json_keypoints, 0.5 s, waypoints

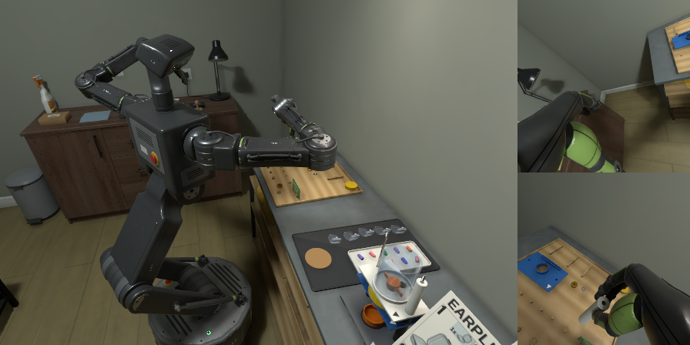R 494 -172 241, 9 24 -97, 94 -34 1, 13, tips 16 32 124, 24 60 126, 6 59 125, -10 43 56, -22 42 51. L 314 484 384, 0 0 -100, -100 0 0, 96, tips 15 12 123, 21 -106 124, 4 -106 125, -13 -107 122, -28 -104 102. Base. Camera -376 -891 815, 56 62 -55, 73 -68 -3
{"right": {"points": [482.9, -199.9, 356.9, 478.6, -166.0, 240.7, 509.3, -177.0, 241.0], "thumb": [15.7, 31.7, 124.1], "index": [24.0, 59.5, 125.6], "middle": [5.6, 59.2, 125.5], "ring": [-10.0, 43.2, 55.7], "little": [-21.7, 41.8, 50.7]}, "left": {"points": [313.9, 483.9, 504.0, 255.7, 483.7, 384.1, 371.7, 483.7, 384.0], "thumb": [15.0, 12.0, 123.1], "index": [21.1, -105.6, 124.2], "middle": [4.0, -106.2, 125.3], "ring": [-12.5, -106.9, 121.5], "little": [-28.1, -104.4, 102.2]}, "base": [0.0, 0.0, 0.000]}

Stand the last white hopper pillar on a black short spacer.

{"right": {"points": [397.0, -365.2, 406.1, 399.9, -333.4, 290.0, 418.6, -341.2, 290.1], "thumb": [16.8, 48.3, 119.1], "index": [22.2, 50.7, 122.7], "middle": [5.5, 50.3, 121.5], "ring": [-10.1, 43.5, 55.5], "little": [-21.4, 41.8, 50.7]}, "left": {"points": [312.6, 483.0, 505.0, 254.7, 482.9, 385.0, 370.7, 482.9, 385.1]}}
